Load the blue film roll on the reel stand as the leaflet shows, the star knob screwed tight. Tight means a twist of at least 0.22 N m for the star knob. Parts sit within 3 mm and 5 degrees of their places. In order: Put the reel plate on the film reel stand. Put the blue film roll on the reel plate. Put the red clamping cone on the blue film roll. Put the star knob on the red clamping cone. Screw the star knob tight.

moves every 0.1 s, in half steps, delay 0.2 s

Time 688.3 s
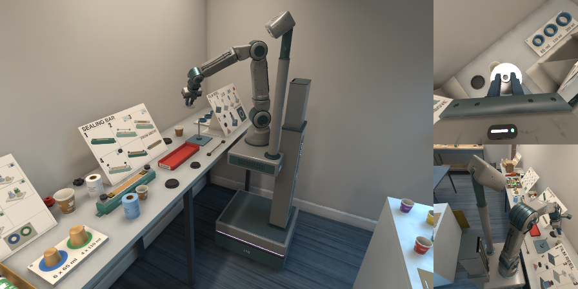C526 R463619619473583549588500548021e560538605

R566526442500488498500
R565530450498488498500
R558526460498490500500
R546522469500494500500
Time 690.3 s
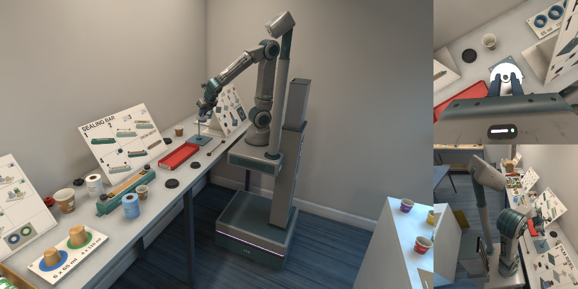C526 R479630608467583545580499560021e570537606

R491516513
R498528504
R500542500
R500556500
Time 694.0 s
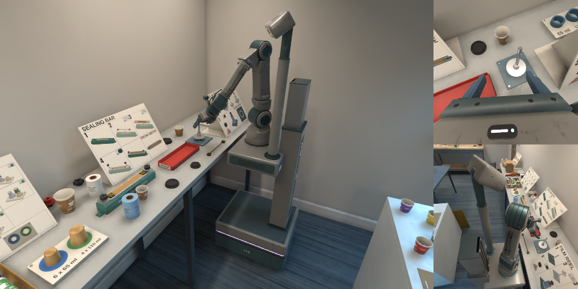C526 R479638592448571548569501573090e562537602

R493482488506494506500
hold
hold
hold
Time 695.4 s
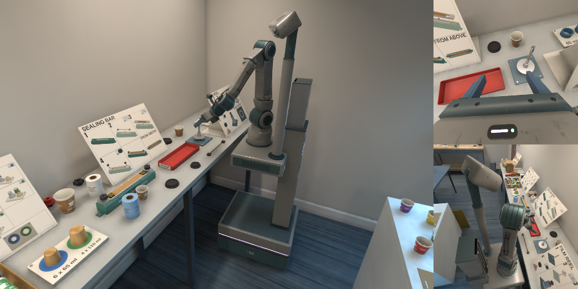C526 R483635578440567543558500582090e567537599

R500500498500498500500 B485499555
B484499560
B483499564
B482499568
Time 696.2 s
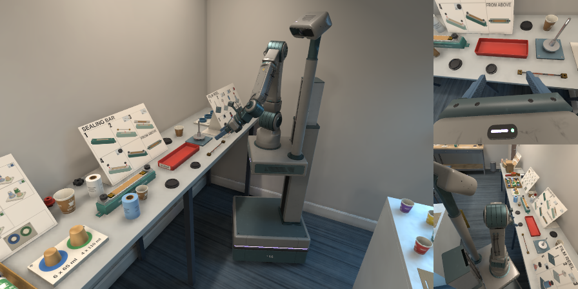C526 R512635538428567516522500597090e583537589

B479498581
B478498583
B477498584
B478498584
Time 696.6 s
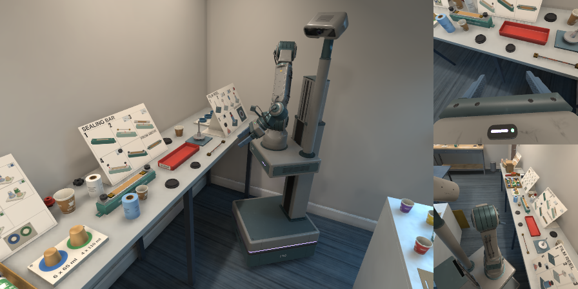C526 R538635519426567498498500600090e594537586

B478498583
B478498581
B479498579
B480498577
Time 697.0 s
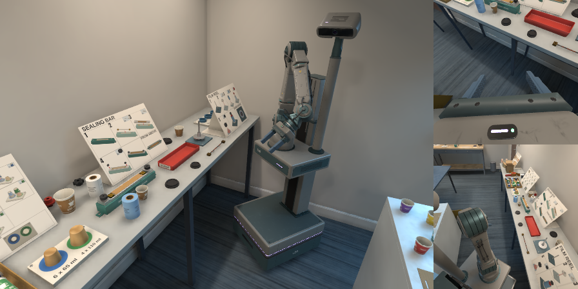C526 R570635508429567479472500596090e607537586

B480498574
B481498571
B482498567
B484498563
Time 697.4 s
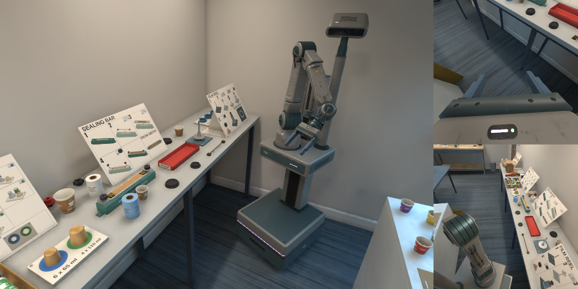C526 R599635504436567464451500587090e617537589

B485498557
B486499552
B487499547
B489499542
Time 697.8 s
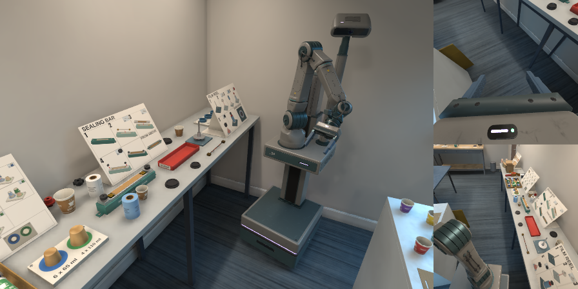C526 R623635506443567453436500577090e625537593

R498500500 B491499536
B493499529
B494499523
B496499517
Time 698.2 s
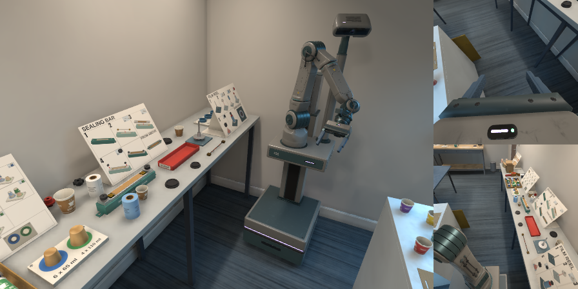C526 R637635510449567447428500569090e629537596

R498500500 B498499510
B501499504
B506499503
B514499506
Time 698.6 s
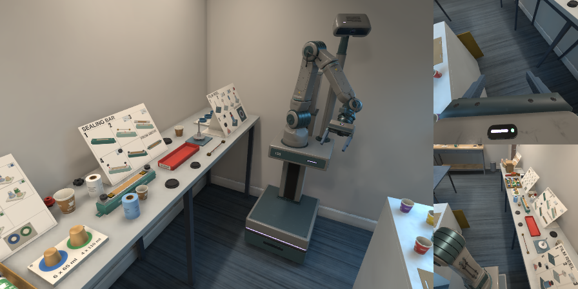C526 R640635511451567445426500567090e630537597

R500500498 B522499512
B530500518
B538500524
B545501526
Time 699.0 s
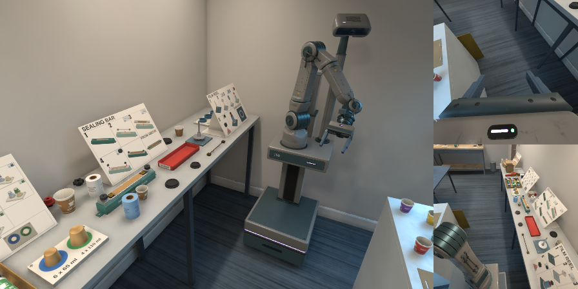C526 R637635503451567444425500566090e626537590

B551501528
B556502529
B561502530
B565503531
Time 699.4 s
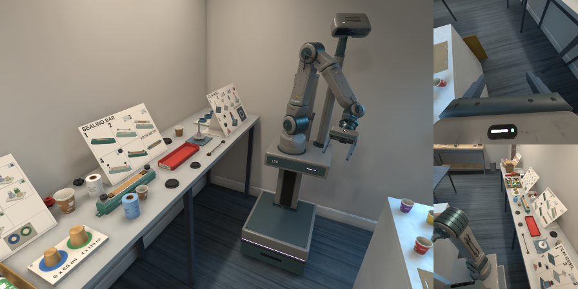C526 R634635484455567442421500562090e618537570

B567503531
B569504531
B571504529
B571504527
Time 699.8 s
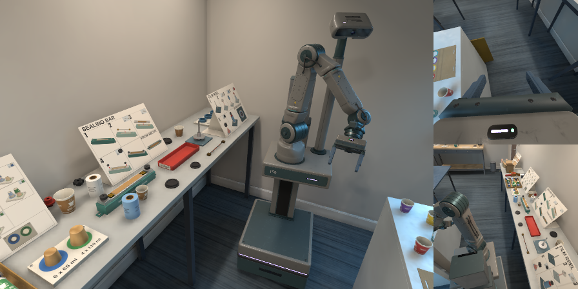C526 R632635459460567438416500555090e609537543

B570503525
B568503524
B564503523
B560503521
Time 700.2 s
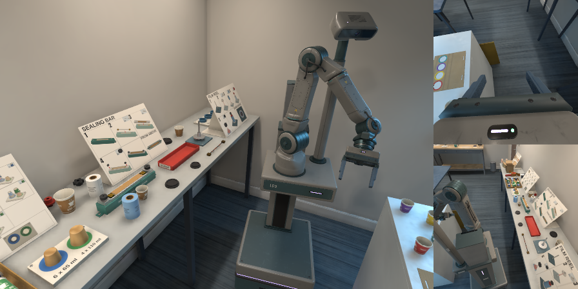C526 R632635432465567435412500547090e601537514

B556502518
R500500500500502500500 B551502515
B544502514
R500498502500500500500 B537502512
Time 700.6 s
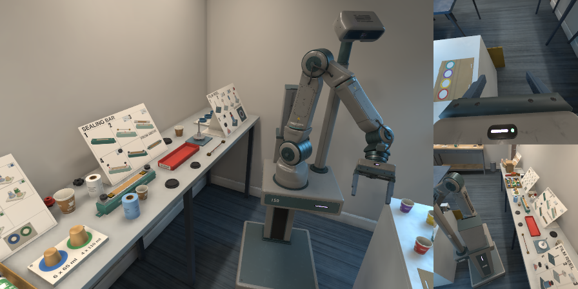C526 R633635408470568433409500541090e598537489

B530501508
B522501505
B514501503
hold
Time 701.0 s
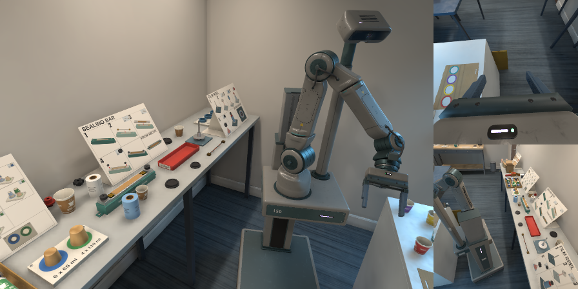C526 R634635397472568432408500539090e596537476

hold
hold
hold
hold
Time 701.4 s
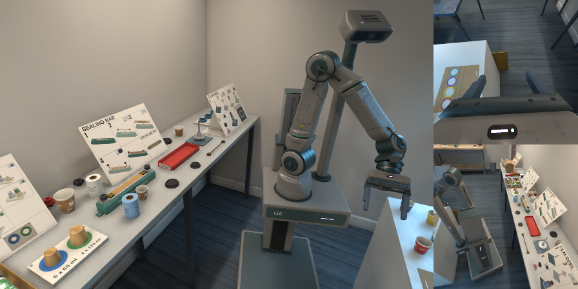C526 R634635396472568432408500539090e595537475

B500500500 E494501
E472503
E440506
E406509
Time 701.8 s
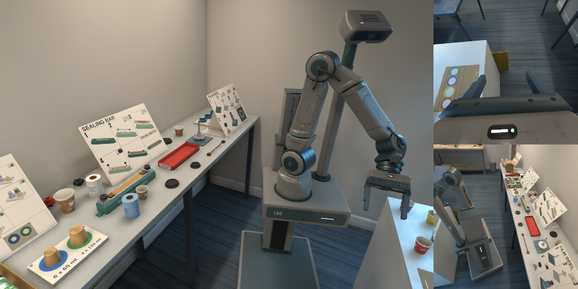C526 R634635396472568432408500539090e595537475

E382511
E373512
E380512
E402510
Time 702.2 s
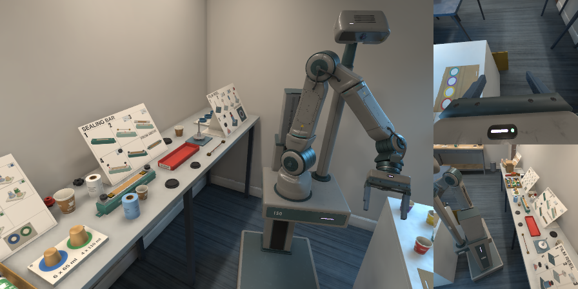C526 R634635396472568432408500539090e595537475

E437507
hold
hold
hold
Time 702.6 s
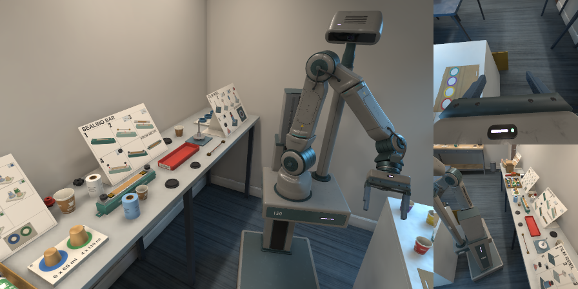C526 R634635396472568432408500539090e595537475

hold
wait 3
B501500497
B503500492
B505500485
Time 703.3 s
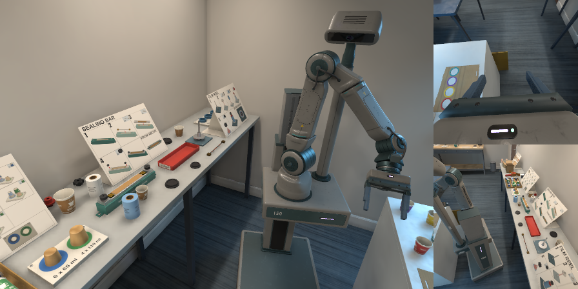C526 R634635396472568432408500539090e595537475

B507500478
B509500472
B511500466
R499500498 B513499460
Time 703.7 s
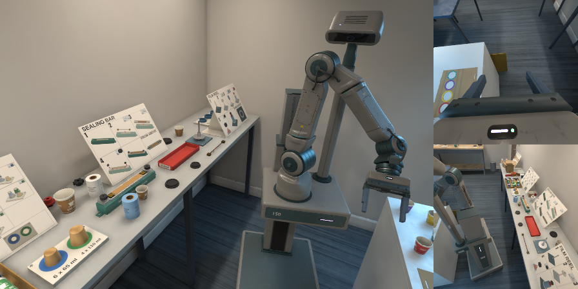C526 R628635391468568434410500544090e594537472

B515499454
R497500500 B517499449
B519499444
B520499439
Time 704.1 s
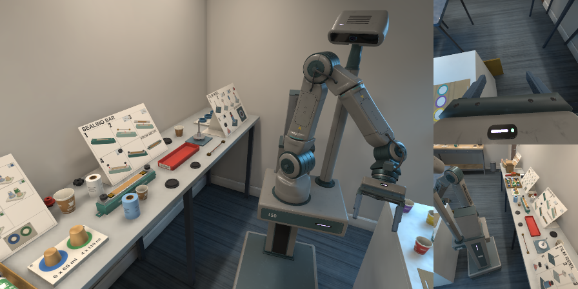C526 R615635383461568438416500554090e590537465

B522498433
B523498429
R498500499 B525498426
B526498424
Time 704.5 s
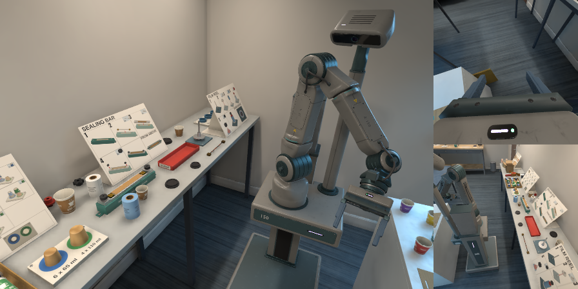C526 R593635372450567446427500568090e582537457

B527497420
B528497417
B528497417
B529497417
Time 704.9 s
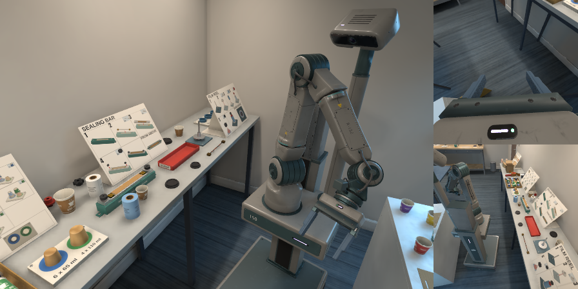C526 R562635364439568459444500583090e571537449

B529497415
B529497415
B529497415
B530497417
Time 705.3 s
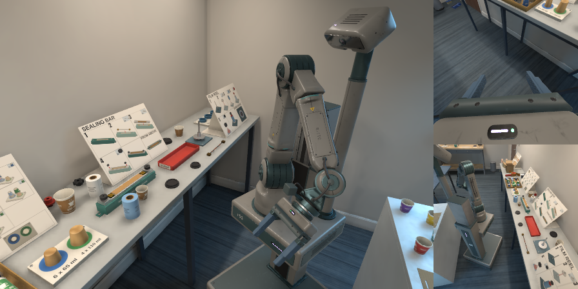C526 R526635363430568476467500594090e557537444

B529497418
B529497419
B528497420
B527497423
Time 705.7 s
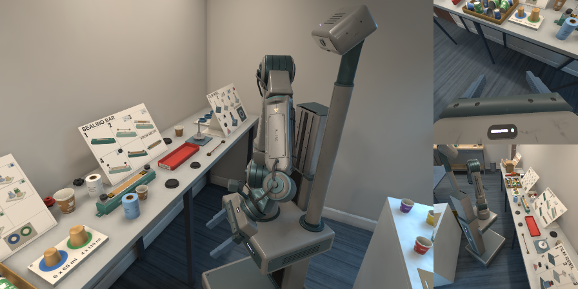C526 R492635372427568494493500600090e542537442

B526497426
B525497430
B524497433
B523497436
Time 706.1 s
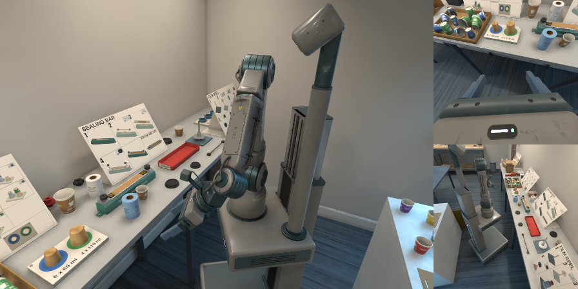C526 R459635390428568514519500598090e529537444

B521498440
B519498445
B518498448
B517498452
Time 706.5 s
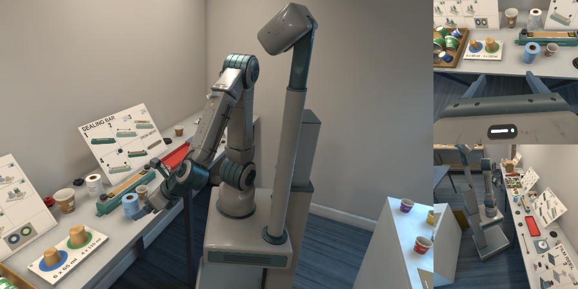C526 R442635406431568526535500594090e518537447

R500500500 B515498459
B512498465
B510498470
B508498475
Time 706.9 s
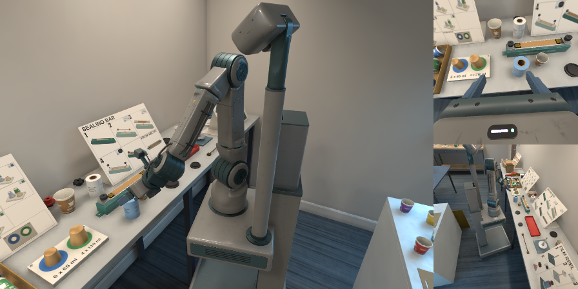C526 R429635421435568535548500588090e511537451

B506498481
R501500499 B504498486
B502499492
hold
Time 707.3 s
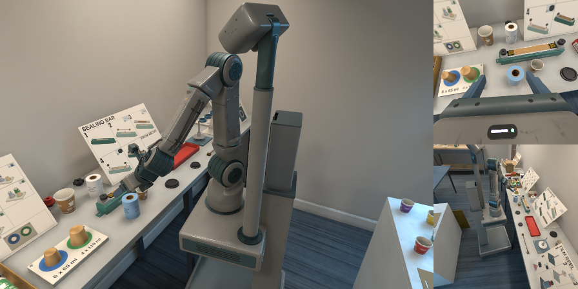C526 R424635429438568540554500584090e508537453

hold
R503512506500502500500 B500500500
R504526513500504500500
R504546521500508500500
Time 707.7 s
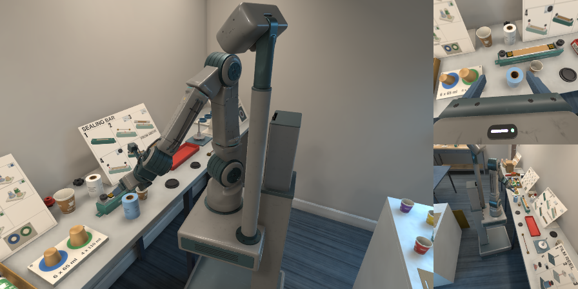C526 R424635429438568540555501584090e507537453

R505562528500510500500
R498568532500508500500
R488566531500506500500
R480560528
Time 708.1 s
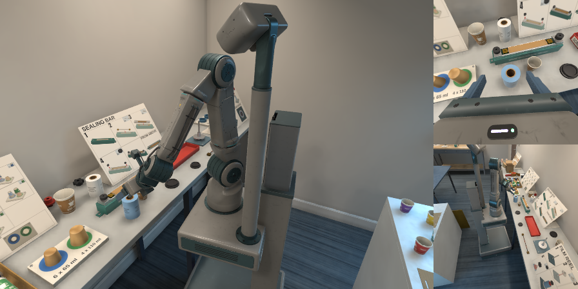C526 R425646434441568544559500580090e498539447

R475554524
R478546518
R483540514
R489530508
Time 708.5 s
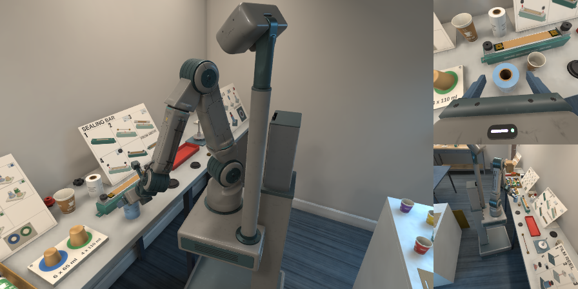C526 R420659440442568545561500579090e485543441

R494518506
R499506501
hold
hold
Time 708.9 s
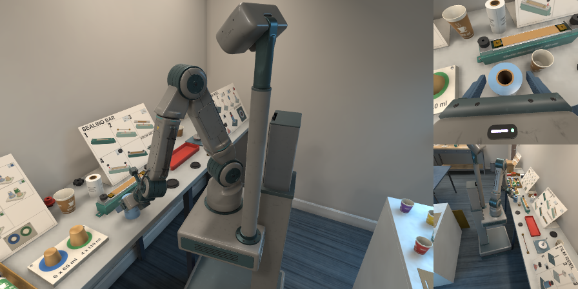C526 R418665442442568545561500579090e480545439

R500500500500500500460
R500500500500500500460
R500500500500500500460
R500500500500500500460
